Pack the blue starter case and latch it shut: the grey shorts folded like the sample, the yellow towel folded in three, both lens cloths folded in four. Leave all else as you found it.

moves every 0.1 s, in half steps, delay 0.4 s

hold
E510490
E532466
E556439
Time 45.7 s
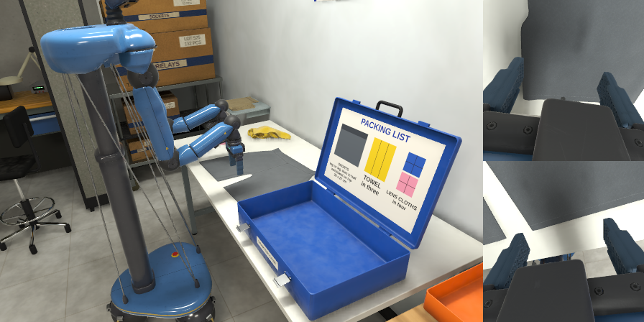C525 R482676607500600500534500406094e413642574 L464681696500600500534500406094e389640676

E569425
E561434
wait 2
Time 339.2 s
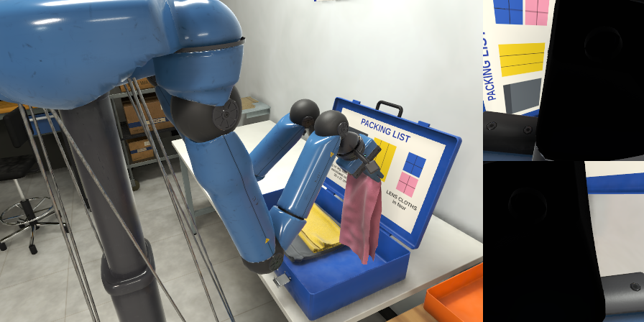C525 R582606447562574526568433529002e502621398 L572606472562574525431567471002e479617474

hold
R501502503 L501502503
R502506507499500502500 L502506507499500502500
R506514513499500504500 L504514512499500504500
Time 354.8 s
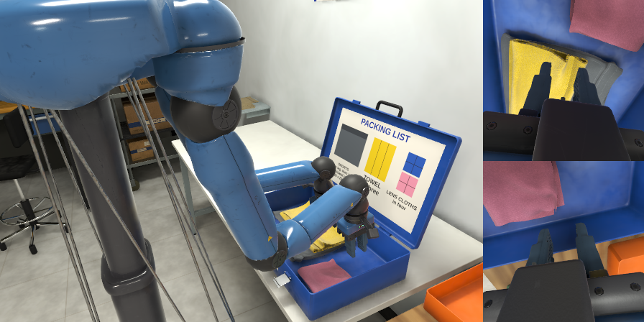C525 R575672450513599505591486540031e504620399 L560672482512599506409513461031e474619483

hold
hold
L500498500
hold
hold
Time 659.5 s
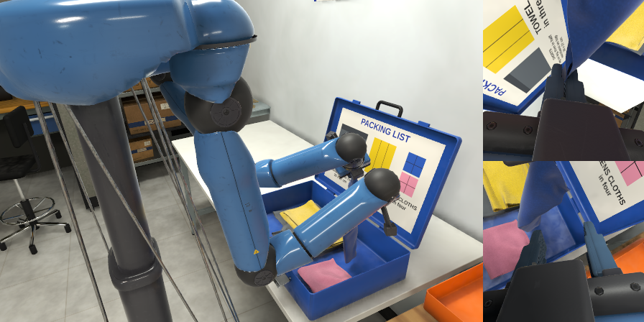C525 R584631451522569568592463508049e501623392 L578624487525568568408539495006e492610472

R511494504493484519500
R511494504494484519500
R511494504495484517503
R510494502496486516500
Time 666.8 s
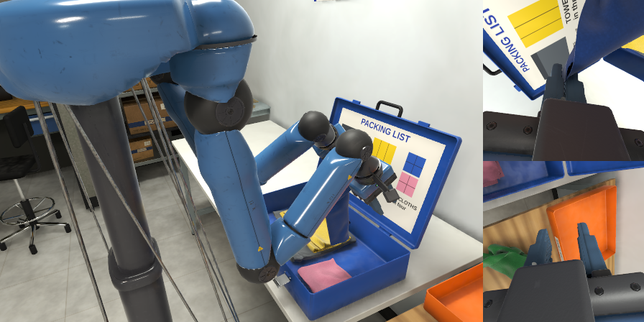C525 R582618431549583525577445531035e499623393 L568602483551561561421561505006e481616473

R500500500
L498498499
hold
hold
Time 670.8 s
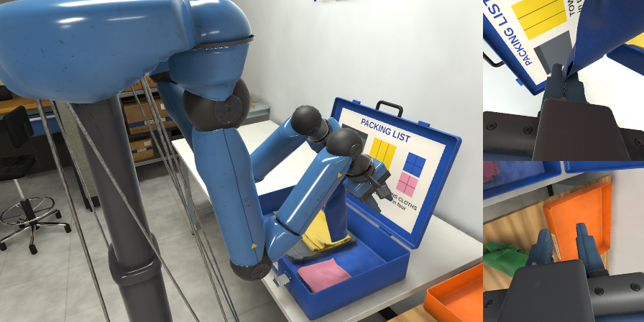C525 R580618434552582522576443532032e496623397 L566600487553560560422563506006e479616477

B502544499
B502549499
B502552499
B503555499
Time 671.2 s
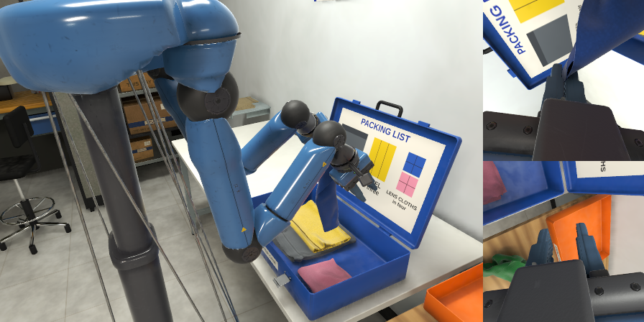C525 R575618450552582522576443532032e489623414 L560600503553560560422563506006e473616494

B503558499
B503560499
B503562500
B504564500
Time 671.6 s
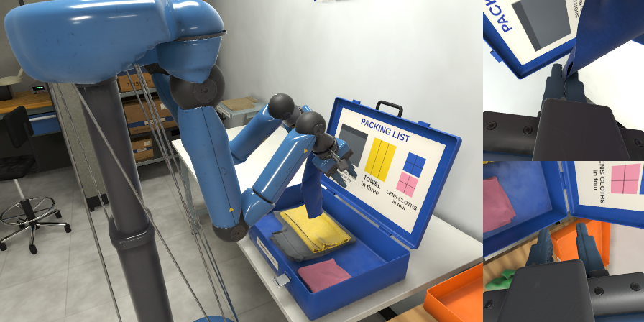C525 R568618468552582522576443532032e484623430 L553600522553560560423563506006e467616510

B503565499
B503566499
B503566499
L498498499 B504566499
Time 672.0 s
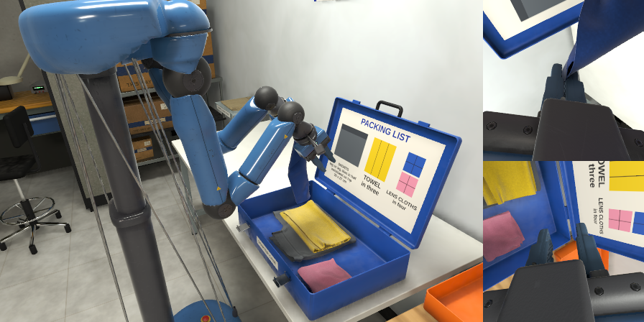C525 R558618497553582522576443532032e472623462 L543600551553560560423563506006e456616542

B504565499
B503565499
B503563499
B503561499
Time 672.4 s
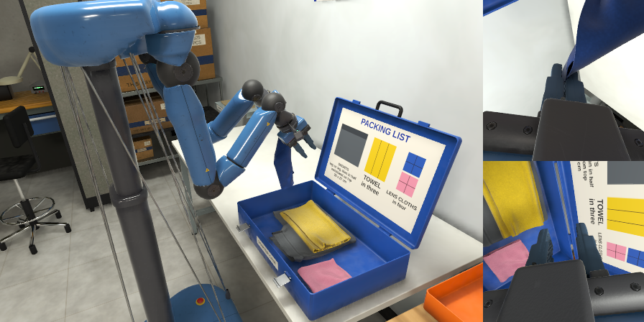C525 R549618521553582522576443531032e465623482 L535600575554560560423563507006e449616562

B503559499
B503557499
B503554499
B502551499
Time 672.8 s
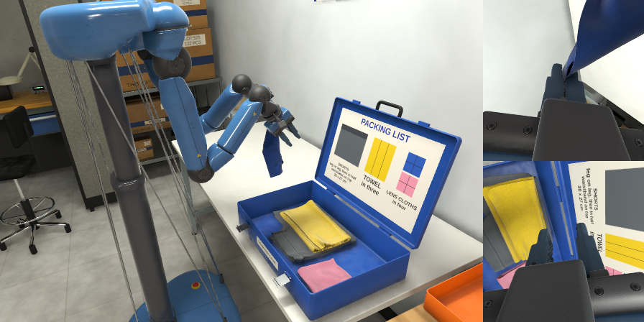C525 R539618551553582521576443531032e453623516 L525600605554560560423563507006e438616596

B502547500
B502543500
B502539499
B502535499
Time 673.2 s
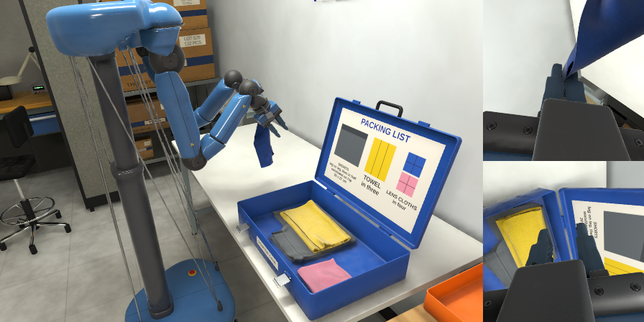C525 R531618574553582521576443531032e445623539 L517600627554560559423563507006e430616619

B502530500
B501525500
B501520500
B501515500
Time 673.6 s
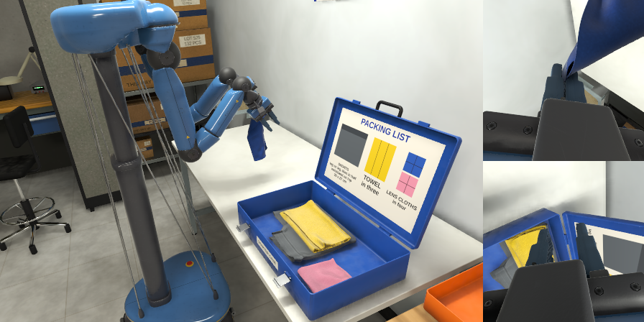C525 R525618591553582521576443531032e440623555 L511600644554560559423563507006e424616636

B501509500
hold
hold
hold
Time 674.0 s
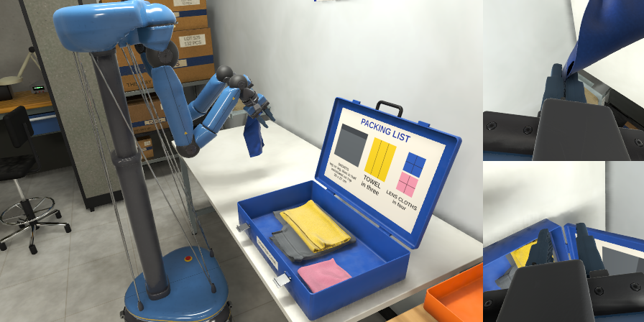C525 R523618599553582521576443531032e437623563 L509600653554560559423563507006e422616643

hold
hold
hold
hold
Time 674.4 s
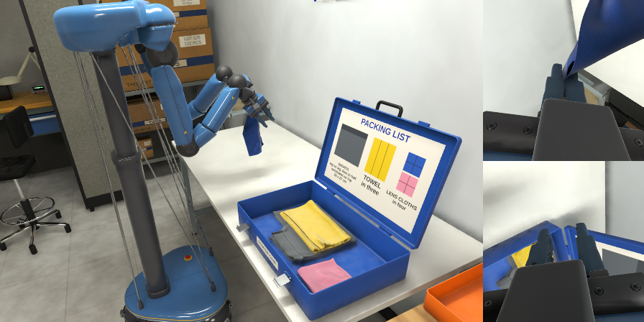C525 R522618600553582521576443531032e437623565 L508600653554560559423563507006e421616645

hold
hold
hold
hold
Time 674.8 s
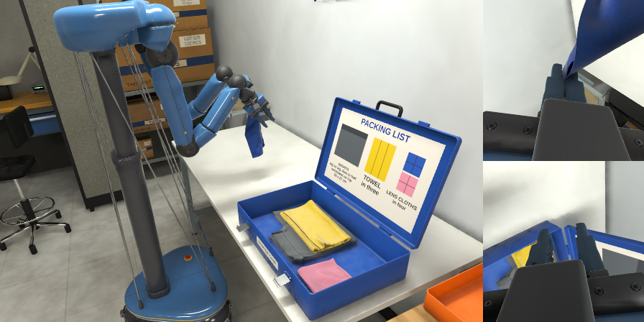C525 R522618600553582521576443531032e437623565 L508600653554560559423563507006e421616645

hold
hold
hold
hold
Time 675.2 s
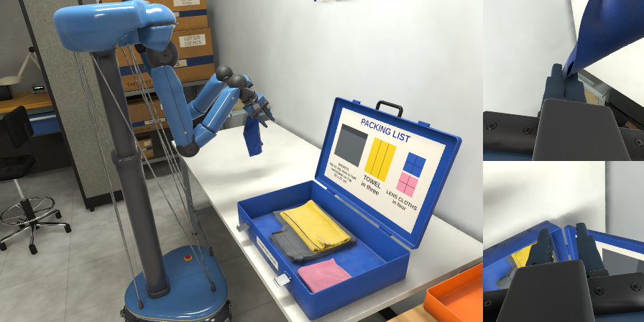C525 R522618600553582521576443531032e437623565 L508600653554560559423563507006e421616645

hold
hold
hold
hold
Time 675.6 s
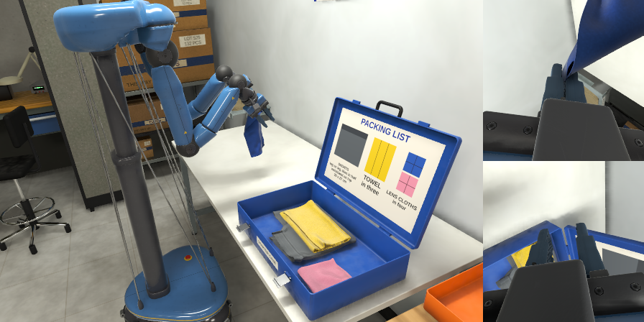C525 R522618600553582521576443531032e437623565 L508600653554560559423563507006e421616645

hold
hold
hold
hold
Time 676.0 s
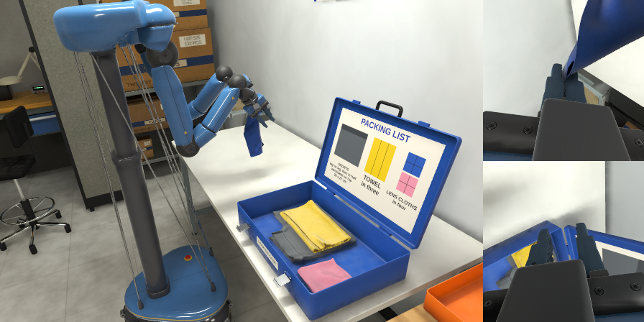C525 R522618600553582521576443531032e437623565 L508600653554560559423563507006e421616645

hold
hold
hold
hold
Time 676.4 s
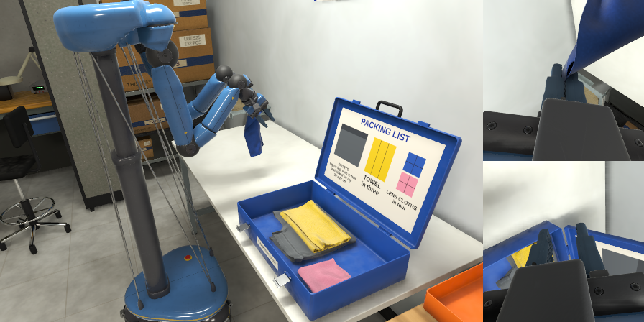C525 R522618600553582521576443531032e437623565 L508600653554560559423563507006e421616645

hold
hold
hold
hold
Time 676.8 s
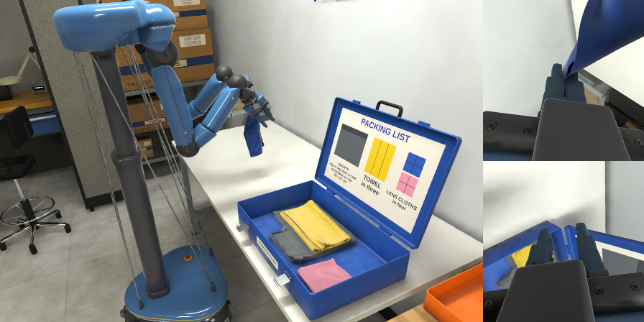C525 R522618600553582521576443531032e437623565 L508600653554560559423563507006e421616645

hold
hold
hold
hold
hold
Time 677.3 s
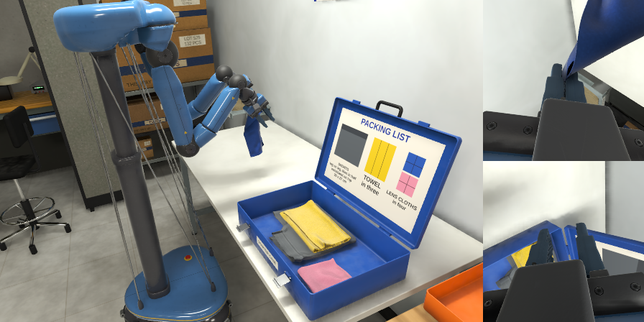C525 R522618600553582521576443531032e437623565 L508600653554560559423563507006e421616645

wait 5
L499500508
L499500521499500502500
R498500499499500502500 L496504539499498504500
R499502497 L496508556497498503500
R500504496499500502500 L498512568497496503500
R500506494499500502500 L498516572496496505500
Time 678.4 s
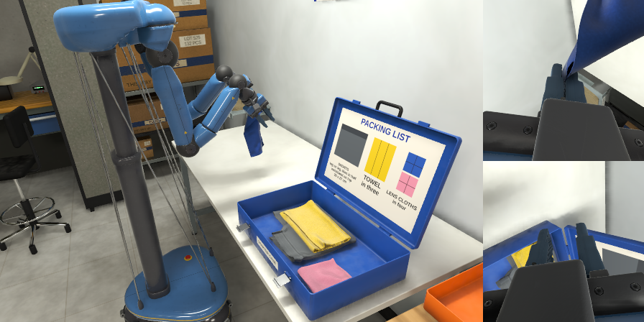C525 R522618600553582521576443531032e437623565 L508600655554560559423563507006e421616646

R499508491499500502500 L499522570496496505500
R498508489499500502500 L500526566496496505500
R499510487499500502500 L500528562498496506500
R499510487499500504500 L501530558498496506500
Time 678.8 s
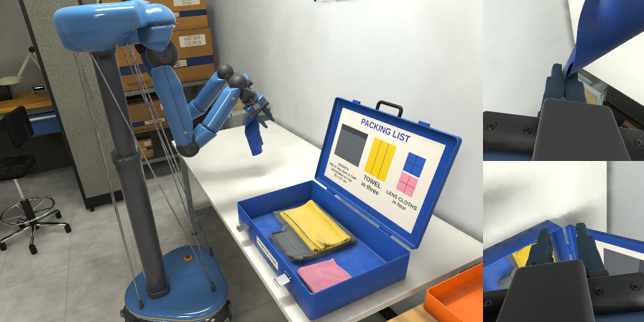C525 R522618599552583521577444531032e437623565 L508602668551563559420561504006e420617652

R499512487 L505534555496496505500
R499512485499500502500 L508538552496496505500
R498514482499500504500 L508540548495496507500
R499516480499500504500 L507544543493496508500
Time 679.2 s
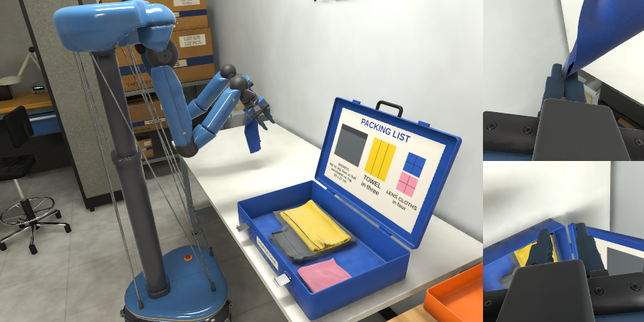C525 R522620597551584521578445531032e436623564 L508607681547566559418558500006e418618656

R500518478499500504500 L508546535491494507500
R500518478498500506500 L509544527493494508500
R498514482 L506532517495496507500
R500508489 L503520510497498503500
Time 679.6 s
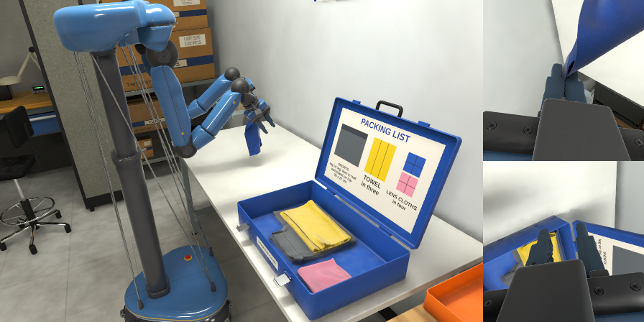C525 R522624593548586520579448532032e434624563 L509617694541571557415553495006e418619661

R498504493 L498514499497498501500
R498504495497500501500 L495512492497498503500
R499506491 L493516480496498505500
R500508489499500502500 L492524471494498504500
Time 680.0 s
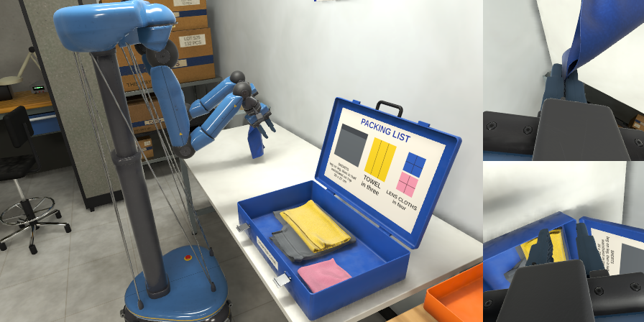C525 R522627589545587519581451533032e433624562 L511626699535576555413548489006e419618663

R499510487499500504500 L491532462494496504500
R499512487499500504500 L488534457492496505500
R501510487 L487532455492494505500
R500508489499500502500 L485530454492494503500
